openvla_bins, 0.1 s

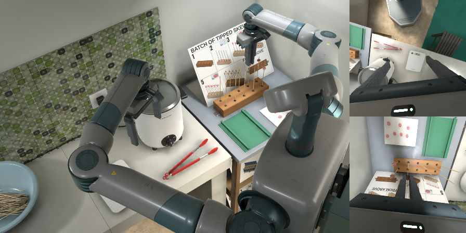R 344 -252 1980, 7 67 74, -87 40 -28, 11. L -97 39 1480, 8 68 73, -53 65 -54, 128. Base. Camera 1518, -8 -67 -74

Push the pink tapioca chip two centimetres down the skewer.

128 128 128 128 128 128 23 128 128 128 128 128 128 255 128 128 128
